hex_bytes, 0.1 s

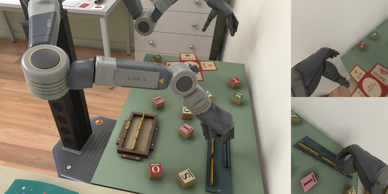R 196 556 475, 0 100 2, 98 0 -22, 16, tips 15 31 125, 24 63 125, 7 62 125, -10 40 66, -21 39 60. L 302 454 962, 0 100 0, -95 0 32, 96, tips 15 12 123, 21 -106 124, 4 -106 125, -13 -107 122, -28 -104 102. Base. Camera 626, 0 65 76, 100 1 0

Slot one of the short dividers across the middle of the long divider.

7F68088417FC7EC806D48800800800800800800800800800800800800800800800800800800800800800000800800800800800800800800800800800800800800800800800800
